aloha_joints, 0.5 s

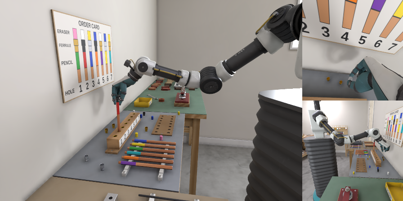R joints 31 35 73 28 -66 38, 587 -509 1004, 22 28 -93, 76 -65 -1, 2, tips 15 33 125, 16 57 126, 7 44 71, -10 40 63, -21 39 57. Torso joints 439. Base. Camera 612 414 1254, -20 -95 -26, -98 21 -1
[0.549, 0.619, 1.275, 0.482, -1.153, 0.659, 0.02, 0.015, 0.033, 0.125, 0.016, 0.057, 0.126, 0.007, 0.044, 0.071, -0.010, 0.040, 0.063, -0.021, 0.039, 0.057, 0.439, 0.000, 0.000, 0.000]

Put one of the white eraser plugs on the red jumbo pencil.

[0.627, 0.608, 1.424, 0.705, -1.369, 0.393, 0.00, 0.015, 0.036, 0.124, 0.016, 0.054, 0.125, 0.007, 0.044, 0.071, -0.010, 0.040, 0.063, -0.021, 0.039, 0.058, 0.439, 0.000, 0.000, 0.000]
